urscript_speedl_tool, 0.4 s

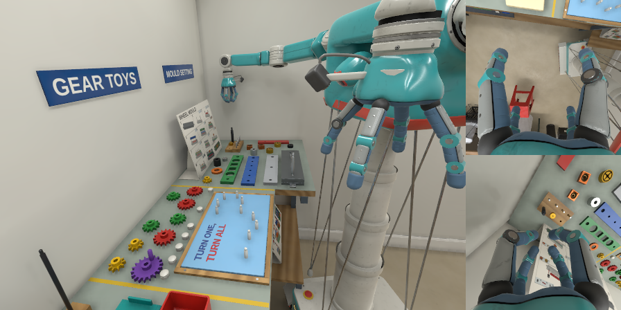R -32 196 1348, 1 100 0, -33 1 -94, 27, tips 0 -20 123, 20 0 123, 0 20 123, -20 0 123. L 183 128 269, -1 100 0, -65 0 76, 126, tips 0 73 123, 73 0 123, 0 -73 123, -73 0 123. Base. Camera 477, -3 37 93, 100 7 0

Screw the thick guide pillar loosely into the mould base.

speedl(in_tool([-0.001, 0.000, 0.109, 0.00, 0.00, 0.00]), a=5) # right
rq_move(201) # right
set_thumb([0.000, 0.000, 0.000]) # right
set_index([0.000, 0.000, 0.000]) # right
set_middle([0.000, 0.000, 0.000]) # right
set_ring([0.000, 0.000, 0.000]) # right
speedl(in_tool([0.000, 0.000, 0.107, 0.00, 0.00, 0.00]), a=5) # left
rq_move(0) # left
set_thumb([0.000, 0.000, 0.000]) # left
set_index([0.000, 0.000, 0.000]) # left
set_middle([0.000, 0.000, 0.000]) # left
set_ring([0.000, 0.000, 0.000]) # left
set_base([0.000, 0.000, 0.000])
